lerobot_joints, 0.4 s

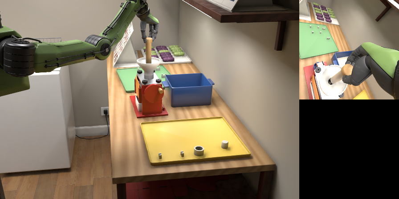R joints 79 -10 52 -95 -2, 731 -42 375, -1 0 -100, 98 20 -1, 29, tips 15 23 124, 23 67 125, 7 68 125, -10 43 56. Torso joints 757. Base. Camera -292 -1269 763, 59 70 -40, 76 -64 -1
{"j1.pos": 79.1, "j2.pos": -9.7, "j3.pos": 52.0, "j4.pos": -95.0, "j5.pos": -2.3, "grip.pos": 30, "thumb_x.pos": 14.7, "thumb_y.pos": 23.0, "thumb_z.pos": 124.1, "index_x.pos": 23.4, "index_y.pos": 66.7, "index_z.pos": 125.4, "middle_x.pos": 7.0, "middle_y.pos": 67.6, "middle_z.pos": 125.0, "ring_x.pos": -10.0, "ring_y.pos": 43.2, "ring_z.pos": 55.9, "t1.pos": 757.4, "forward.pos": 0.0, "left.pos": 0.0, "turn_left.pos": 0.0}

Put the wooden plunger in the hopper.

{"j1.pos": 75.4, "j2.pos": -9.8, "j3.pos": 54.6, "j4.pos": -94.1, "j5.pos": -3.1, "grip.pos": 15, "thumb_x.pos": 16.2, "thumb_y.pos": 43.5, "thumb_z.pos": 119.0, "index_x.pos": 21.9, "index_y.pos": 55.1, "index_z.pos": 122.2, "middle_x.pos": 6.6, "middle_y.pos": 57.8, "middle_z.pos": 121.2, "ring_x.pos": -10.0, "ring_y.pos": 43.3, "ring_z.pos": 56.0, "t1.pos": 757.4, "forward.pos": 0.0, "left.pos": 0.0, "turn_left.pos": 0.0}
